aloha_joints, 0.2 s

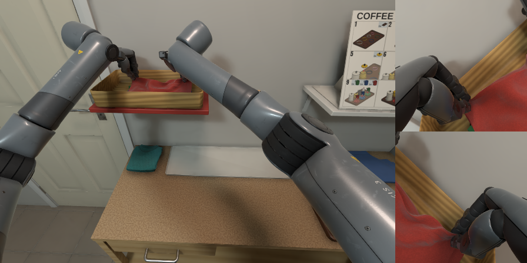R joints 92 7 -50 45 40 -60 40, 779 130 437, 30 9 -95, 91 28 31, 0, tips 17 32 123, 23 47 124, 6 48 125, -14 43 56. L joints 58 55 -23 82 54 -66 18, 761 322 440, 32 -4 -95, -94 12 -33, 0, tips 18 -37 123, 24 -51 125, 6 -46 124, -14 -43 56. Torso joints 667. Base. Head 6 38. Camera 136 9 675, 78 8 -62, 10 -99 0
[1.020, 0.966, -0.410, 1.426, 0.942, -1.152, 0.312, 0.00, 0.018, -0.037, 0.123, 0.024, -0.051, 0.125, 0.006, -0.046, 0.124, -0.014, -0.043, 0.056, 1.606, 0.128, -0.871, 0.781, 0.692, -1.050, 0.693, 0.00, 0.017, 0.032, 0.123, 0.023, 0.047, 0.124, 0.006, 0.048, 0.125, -0.014, 0.043, 0.056, 0.667, 0.000, 0.000, 0.000, 0.104, 0.665]

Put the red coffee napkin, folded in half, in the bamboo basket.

[1.022, 0.965, -0.411, 1.423, 0.941, -1.152, 0.311, 0.00, 0.021, -0.067, 0.109, 0.022, -0.033, 0.117, 0.006, -0.032, 0.115, -0.013, -0.042, 0.056, 1.605, 0.128, -0.872, 0.783, 0.690, -1.051, 0.695, 0.00, 0.021, 0.062, 0.111, 0.023, 0.032, 0.117, 0.006, 0.034, 0.116, -0.013, 0.043, 0.056, 0.667, 0.000, 0.000, 0.000, 0.104, 0.665]
